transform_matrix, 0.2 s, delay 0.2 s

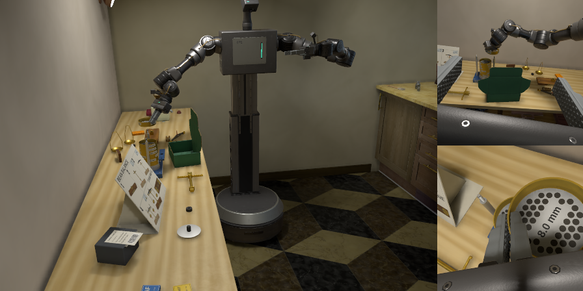R 607 -606 1083, 44 -55 -71, -79 -62 0, 4. L 454 169 1387, 1 -100 -7, -99 -1 -13, 110. Base. Camera 2536 -420 1637, -93 8 -35, 10 99 -3
right matrix: 0.437 -0.786 0.437 0.607 -0.559 -0.618 -0.553 -0.606 0.705 -0.003 -0.709 1.083; gripper: 0.004
left matrix: -0.126 -0.992 0.015 0.454 -0.071 -0.006 -0.997 0.169 0.990 -0.126 -0.070 1.387; gripper: 0.110
base: 0.000 0.000 0.000

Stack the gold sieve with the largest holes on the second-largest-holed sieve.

right matrix: 0.426 -0.799 0.425 0.658 -0.561 -0.602 -0.568 -0.568 0.710 0.003 -0.704 1.045; gripper: 0.000
left matrix: -0.126 -0.992 0.014 0.454 -0.070 -0.005 -0.998 0.170 0.990 -0.127 -0.069 1.387
